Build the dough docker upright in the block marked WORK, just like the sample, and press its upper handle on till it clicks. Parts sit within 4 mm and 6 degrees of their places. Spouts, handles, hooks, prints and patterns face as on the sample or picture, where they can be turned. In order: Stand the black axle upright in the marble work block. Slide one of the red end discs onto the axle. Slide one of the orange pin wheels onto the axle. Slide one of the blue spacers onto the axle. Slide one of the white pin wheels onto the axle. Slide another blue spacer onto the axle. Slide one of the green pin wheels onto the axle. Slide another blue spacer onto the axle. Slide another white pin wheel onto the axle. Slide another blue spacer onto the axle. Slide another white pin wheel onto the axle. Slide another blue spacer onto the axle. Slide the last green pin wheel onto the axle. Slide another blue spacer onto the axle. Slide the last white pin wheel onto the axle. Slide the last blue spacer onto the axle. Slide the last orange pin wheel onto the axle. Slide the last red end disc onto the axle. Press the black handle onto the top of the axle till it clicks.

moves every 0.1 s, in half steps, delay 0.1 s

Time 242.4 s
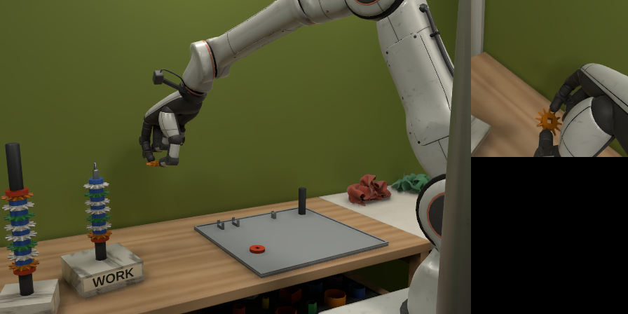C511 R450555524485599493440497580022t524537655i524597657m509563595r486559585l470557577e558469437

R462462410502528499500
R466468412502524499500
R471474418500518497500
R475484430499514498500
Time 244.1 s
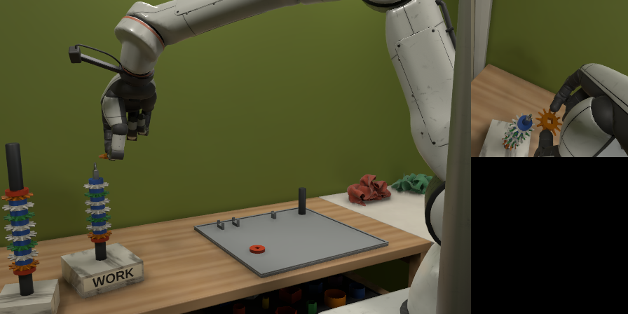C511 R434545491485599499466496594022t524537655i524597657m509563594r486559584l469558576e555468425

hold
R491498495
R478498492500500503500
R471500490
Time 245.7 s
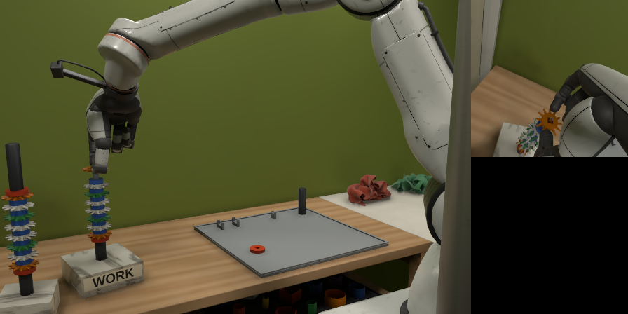C511 R426551488483599499466495594022t524537655i524597657m509563594r486559584l469558576e549470426

R503500500
hold
hold
R502506499
R503514498
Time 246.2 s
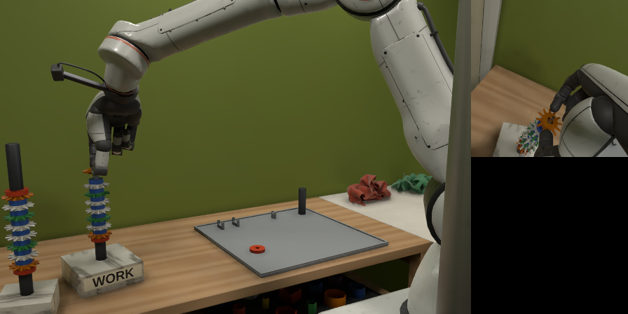C511 R426552488483599499466495594022t524537655i524597657m509563594r486559584l469558576e548470426

R503514498
R503508498
hold
R503500500
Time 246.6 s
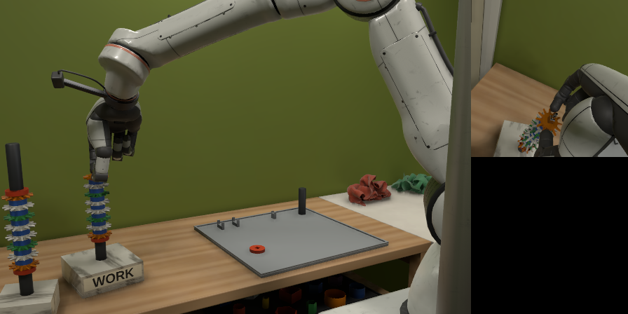C511 R426555488483599499466495594022t524537654i524597657m509563594r486559584l469558576e548471426

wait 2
R502498499
R502496499t500501499i500498499m500500502r500499502l501499501
Rt500498500i500501500m500499507r500497505l501498505
R504494499t500497500i500503500m499500509r500499504l500499505
R512486503t500496500i500504500m499500508r500500503l500500504
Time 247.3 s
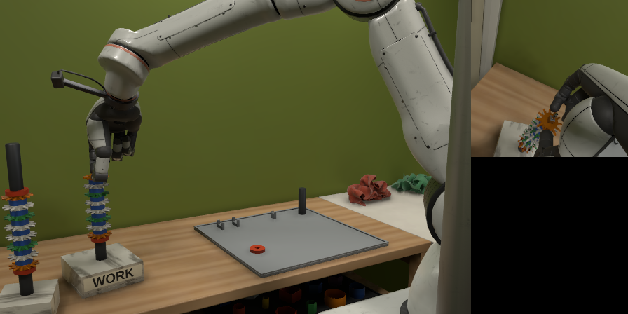C511 R426555488483599499466495594022t523536654i524597656m509562596r486559585l470557577e548471426

R521480507r500500503l500500503
R534480511t500499500m500500502
R548484518r499500503l500500502
R557490537500498500500r499500503l501499502
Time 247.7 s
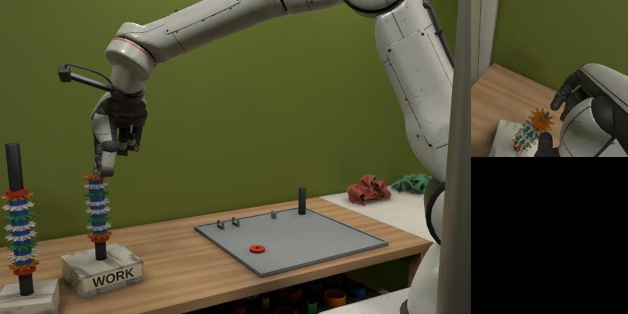C511 R430552489483599499466495594027t523533654i524600656m508562605r486557591l469556583e551469425

R559496553498494501500r500500502
R559504571497490500500
R556510581497488500500
R559520584498486501500
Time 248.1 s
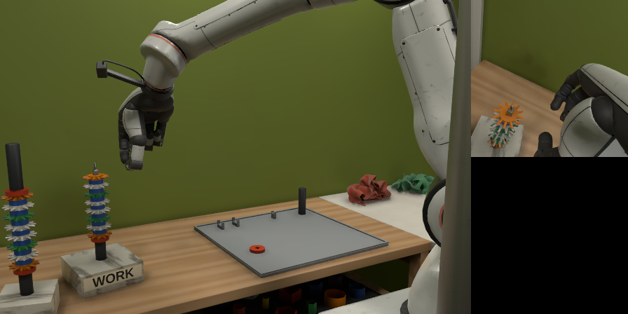C511 R442552500483599498461496592027t523533654i524600656m508562606r486557594l470555585e559467426

R563528580500484500500
R571536567498482501500
R577542552498480501500
R580544536498480501500
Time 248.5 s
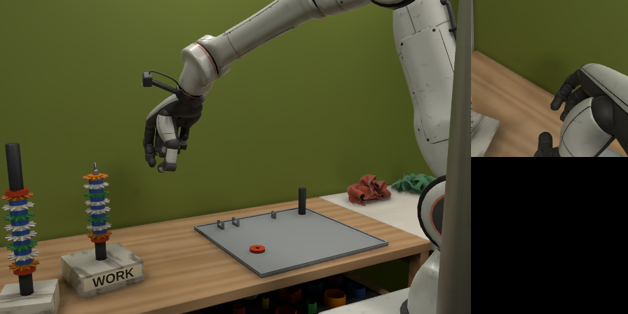C511 R455558517484598494450497586027t523533654i524600656m508562606r486557594l470555585e562467431

R580546524498480501500
R577548513498482501500
R576548509498482501500
R578550505498480501500
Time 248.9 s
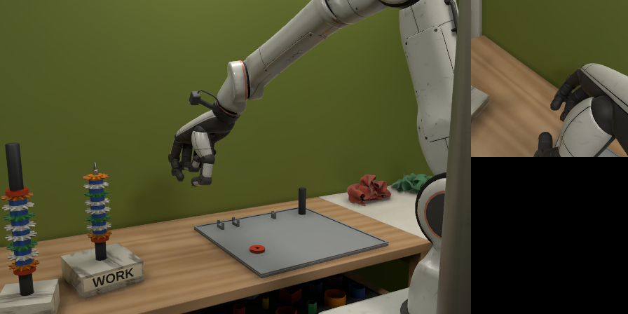C511 R472569523484598490437498578027t523533654i524600656m508562606r486557594l470555585e567466434

R580552501498480501500
R580556498497482500500
R583560495497482500500
R582564494497482500500
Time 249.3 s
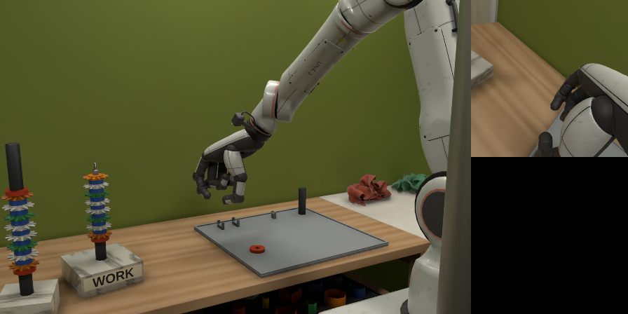C511 R489581524485598487427498568027t523533654i524600656m508562606r486557594l470555585e570466437

R579566494499482498500
R566564494500486500500
R556564494499490498500
R538560496499492498500
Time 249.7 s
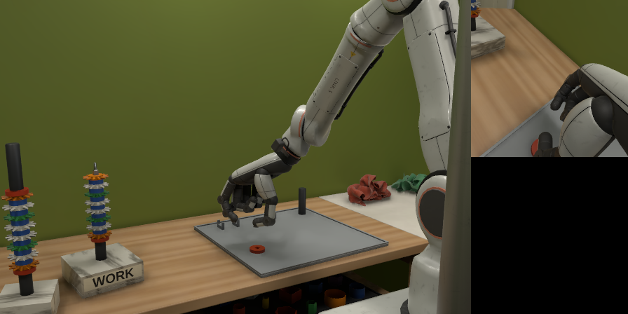C511 R506595523487598484419498559027t523533654i524600656m508562606r486557594l470555585e572468444

R520554497
R512542499
R506530498
R502514499
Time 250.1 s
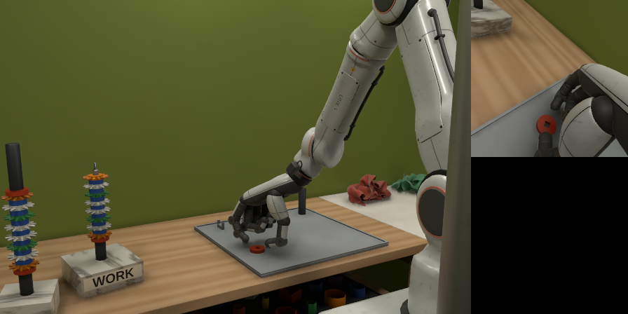C511 R511608522488598483417499556027t523533654i524600656m508562606r486557594l470555585e572471451

hold
hold
hold
hold
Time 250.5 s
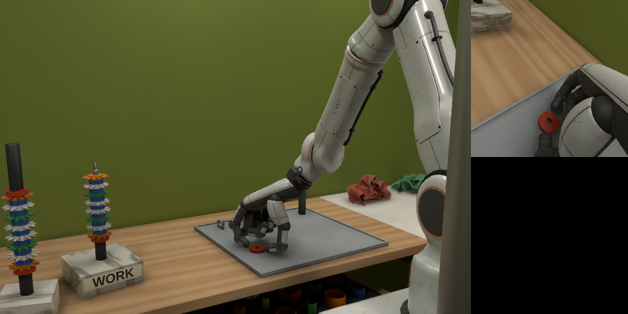C511 R512610522488598483417499556027t523533654i524600656m508562606r486557594l470555585e571472453

hold
hold
R499498498
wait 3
R502502499t501507500i500495500
R503506498
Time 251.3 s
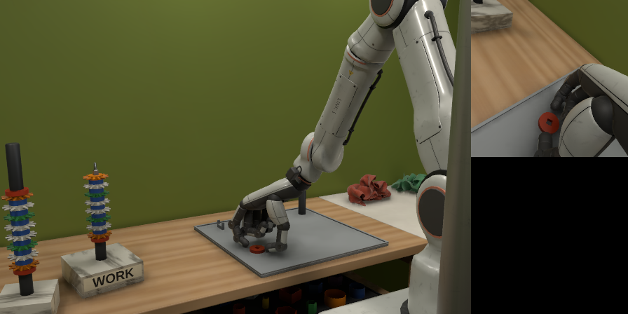C511 R511609522488598483417499556027t523533654i524600656m508562606r486557594l470555585e571472452

Ri500495500
Ri501495500
Rt500501500
Rt499498500i500499500l500500499
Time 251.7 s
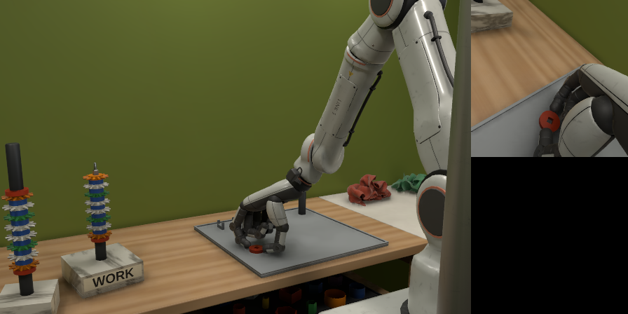C511 R511610522488598483417499556018t524539654i524595656m508562605r486557594l470555585e571472453

Rt500500499i500498499m500500498r500500498l500501497
R502500499t500503498i500496498m500499495r500500496l501500496
R502492499t500504499r500500496l501501496
R502480499t501506499i501495499m500500495r500500496l501501496
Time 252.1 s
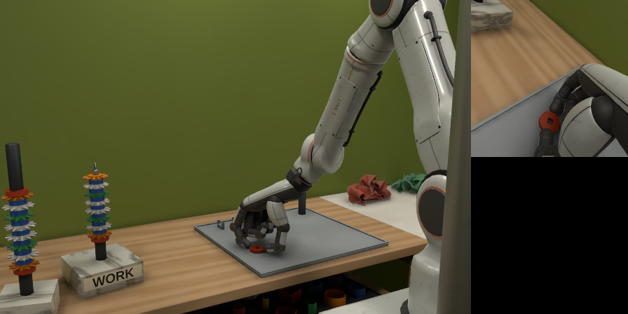C511 R511610522488598483417499556018t524538654i524594656m509562604r486557592l470556583e571472453

R502468499m501500495r500500496l501501496
R502462499m501500496r500501496l501501497
R502466499i500494498m500500496r500501496l500501497
R500476500t500506498m500500496r499501496l500501497
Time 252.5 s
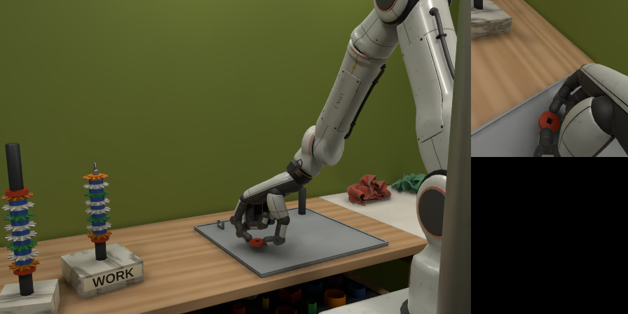C511 R511604522488598484417499556016t524540654i525593656m509561597r486557586l470557578e572470449

R500488500m500500496r499501496l500501497
Rm500501496r499501497l500501497
R500498497t501504499i501496499r500502498l500501498
Rt500503500i500498500m500502499r500502499l500501500
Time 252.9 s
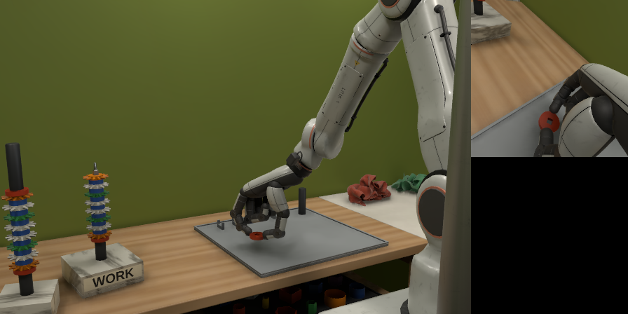C511 R511601522488598483417499556016t524540654i524592656m509562591r486558581l469558574e573469447

R499498498m500501502r500501501l501499502
R485494494t500503499m500500504r500500503l501499503
R470490488500502500500m500499504l501499503
R455490482t501502499r500499502
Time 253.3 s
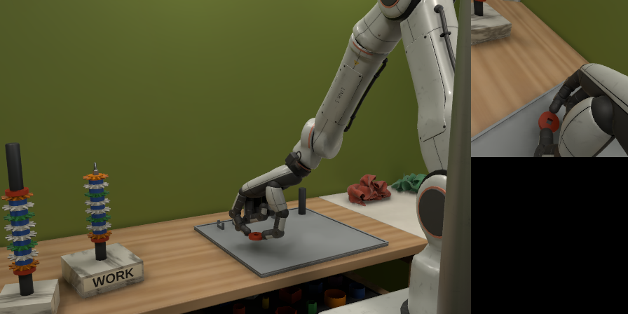C511 R511601522488598483417499556017t524540655i524593657m509563592r486560582l469558574e573469447

R447494478500504500500m500500502r500499502
R444496478500506500500l500499501
R445498479501506502500t500503499
R444496478501504502500i500497499m500500499r499501499l501500500
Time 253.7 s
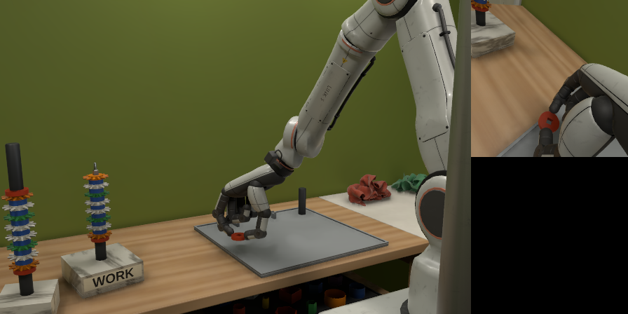C511 R500600518488598483418500558017t525539655i524593657m509563595r486559585l470558577e569469444

R444496478500504500500t500504499m500500498r499501498l501501499
R445490479501506502500i501496499m500500497l500501498
R447484478501508502500i501496498r500501498
R448474480500508503500
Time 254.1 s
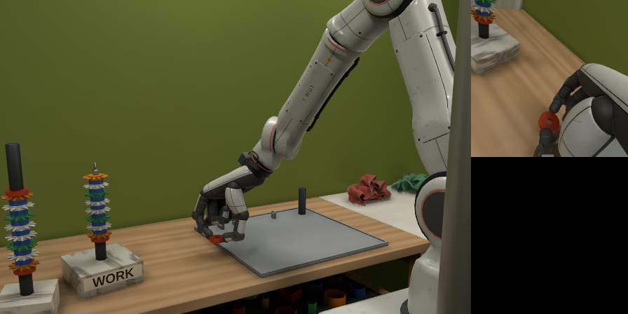C511 R486599513488598484421500561017t524540655i524593657m509563594r486559584l469558576e565469442

R451468480498506501500l501500500
R455464482500506500500i500496499m500500501
R456460484501508502500
R459456484501508502500
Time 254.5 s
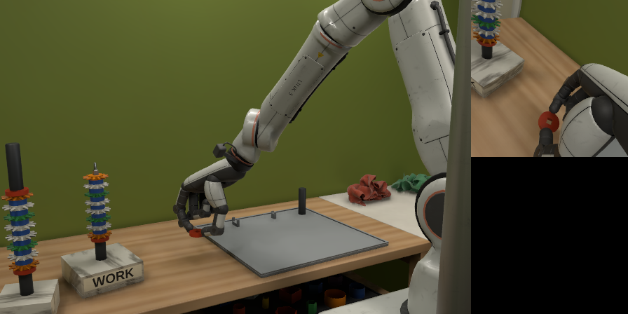C511 R475593509486598484425500566017t524540655i524593656m509563593r486560583l469558575e563468438

R460454485500506500500
R463452486500506500500
R463454486498508501500
R463452486498508501500
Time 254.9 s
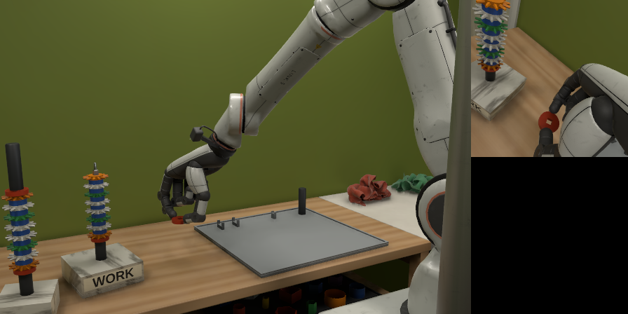C511 R465584506486598485428500570017t524540655i524593657m509563594r486560583l469558575e563467434

R465450484500508500500
R468450485500508500500
R466450486500508500500
R465452484500506500500
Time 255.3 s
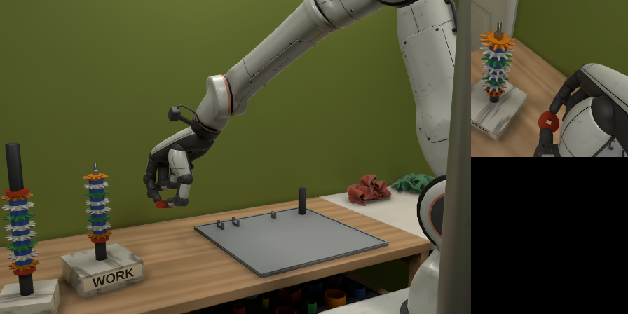C511 R457573503484598486433500574017t524540655i524593657m509563594r486560583l469558575e564466431

R465452484498506501500
R466452486498506501500
R466450486500506500500
R466450486500506500500
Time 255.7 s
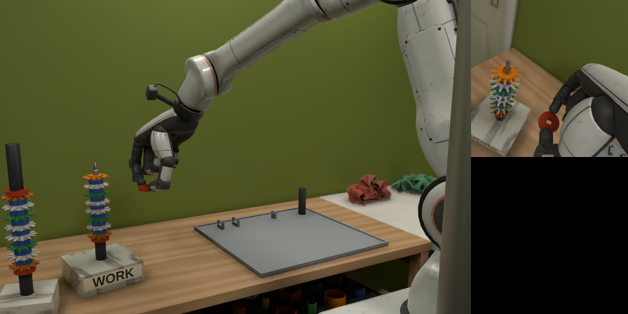C511 R449563499484598486437501577017t524540655i524593657m509563594r486560583l469558575e563466429

R465452484500504500500
R465454484500504500500
R464454483500504500500
R465456482498504501500
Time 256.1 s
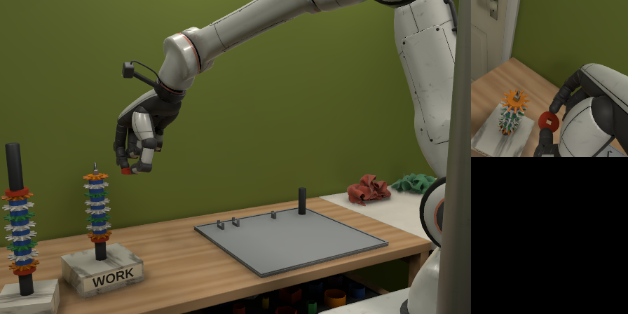C511 R442554497483598486439501580017t524540655i524593657m509563594r486560583l469558575e560466428

R466462483498504501500
R472476484
R476488486
R488494491
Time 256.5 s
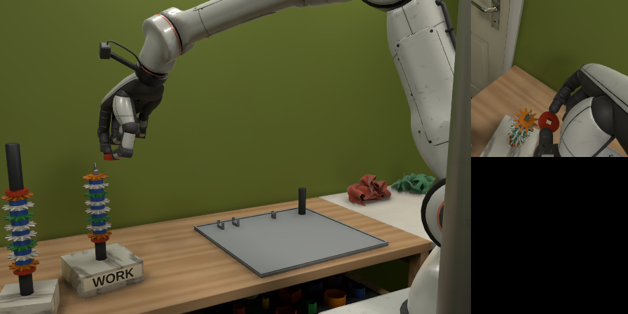C511 R433545493483598486442502582017t524540655i524593657m509563594r486560583l469558575e557468428

hold
hold
hold
hold
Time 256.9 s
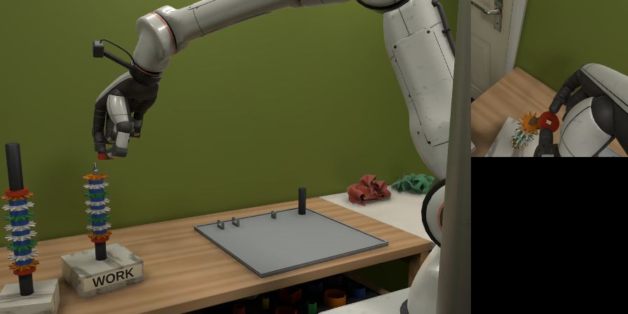C511 R431545492483598486442501581017t524540655i524593657m509563594r486560583l469558575e556468428

hold
R504496499
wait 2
R503498500
hold
R498498497
R491498492501496502500
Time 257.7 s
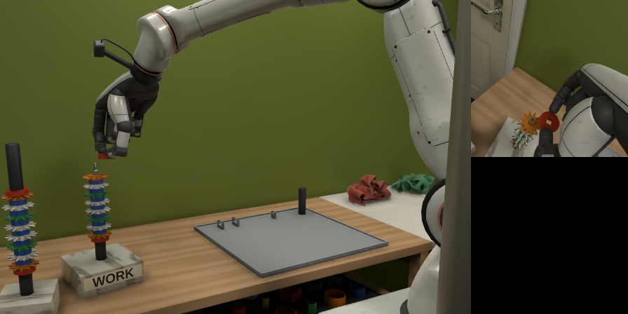C511 R431545492483598486442501581017t524540655i524593657m509563594r486560583l469558575e556468428

R484498487501494502500t501505498r500499501
R480498485501494502500
R483500485
R490502490498498501500
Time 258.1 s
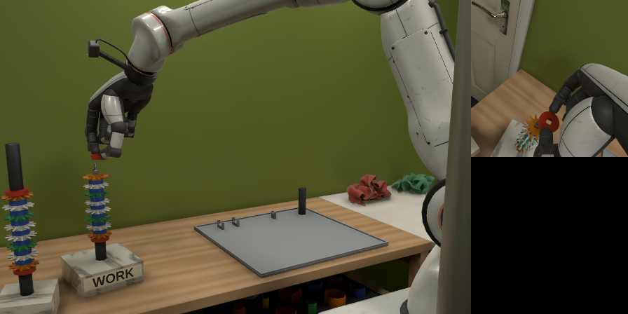C511 R428545490483597486440501580017t525540655i524593657m509563594r486559583l469558575e554469428

R496502495
R500508497
R503512498t501504499r500501499
R503514498t500503499i500498499r500501500
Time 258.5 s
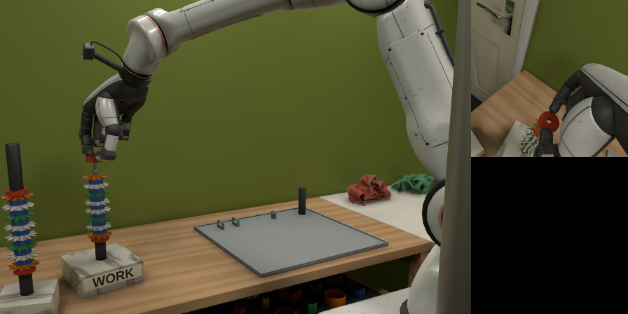C511 R426546488483597485438501579017t525540655i524593657m509563594r486559584l469558575e553469429

R504512499m500500502r500500501l501499501
R503514500r500499502l501499502
R501512502m500500502
R501512502
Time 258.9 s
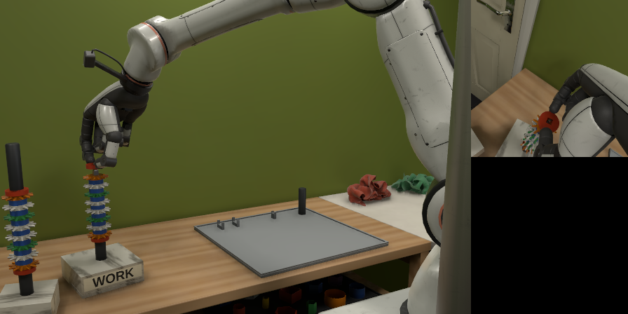C511 R426550488482597485438501579017t525540655i524593657m509563595r486559584l470557577e552469429

R503508500
hold
hold
hold
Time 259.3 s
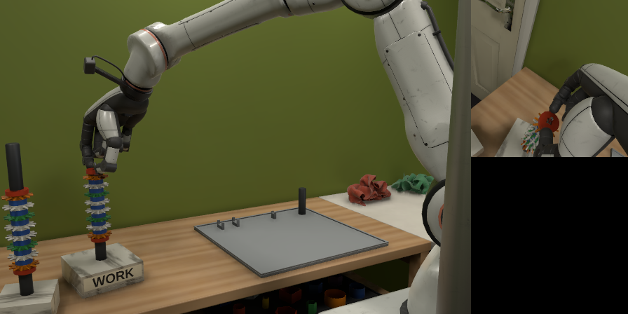C511 R426552488482597485438501579017t525540655i524593657m509563596r486559585l470557577e552470429

R503502498
R503506498
R503504498
hold
hold
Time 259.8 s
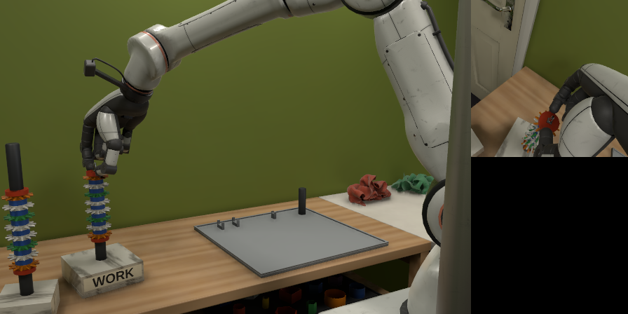C511 R426553488482597485438501579017t525540655i524593657m509563596r486559585l470557577e552470429

Rt500502499
R503496500t500501500i500499500
R503494500t500499500i500501500
R503492500t500499500i500502500
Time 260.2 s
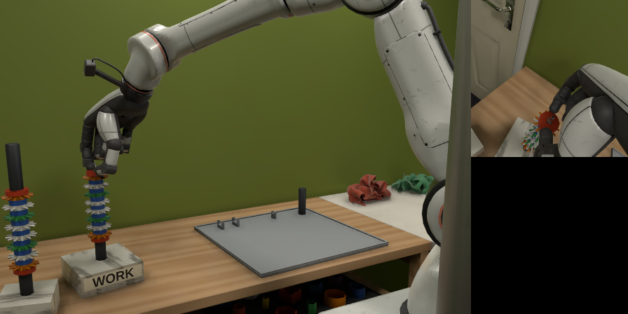C511 R426553488482597485438501579017t525539655i524593657m509563596r486559585l470557577e552470429

R509488505t500498500i500502500
R520482512t500497500i500502500
R533480522t499494500i499506500m500499504r500500503l500499502
R545484531500502500500m500499506r500498504l500500504
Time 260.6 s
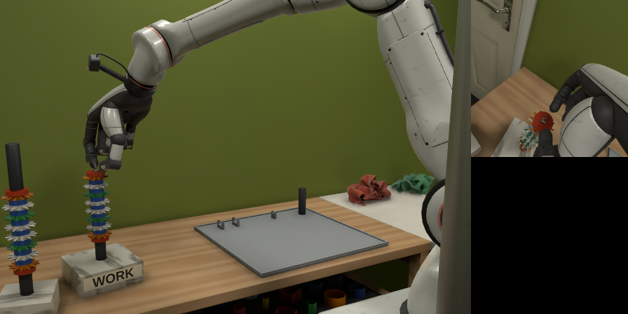C511 R428550490482597485438501579021t525537655i524596657m509563596r486559585l470557577e553469429

R558492544500504500500m500500507r500497505l500500504
R568502553500506497500r500498504l500500502
R574508561500508497500m500500503r500500503l500500502
R581514566502510496500r500501502l500500502
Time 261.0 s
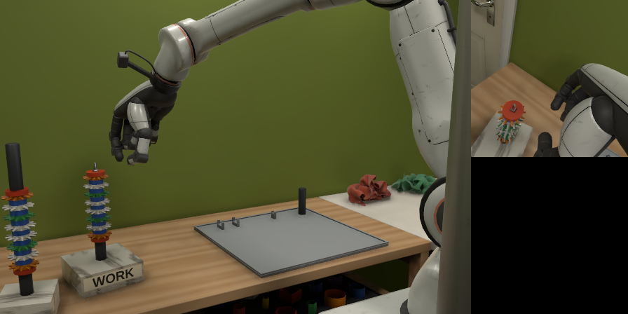C511 R439549499482597486441501580028t524532655i523601657m509562604r486556591l469557582e559467429

R585516568502510496500r500501502
R585518568502512496500l501499501
R582518568502514496500l501499501
R582518568503514495500
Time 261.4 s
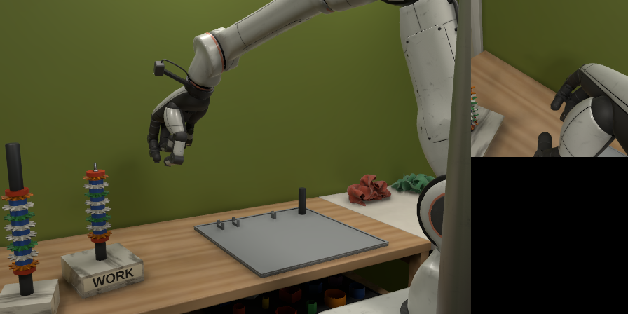C511 R457553514483598488447501585028t524532655i523601657m509562605r486557593l469556584e565466430

R581518566503514495500
R581520566503514495500
R582520568503516495500
R581520571502516493500
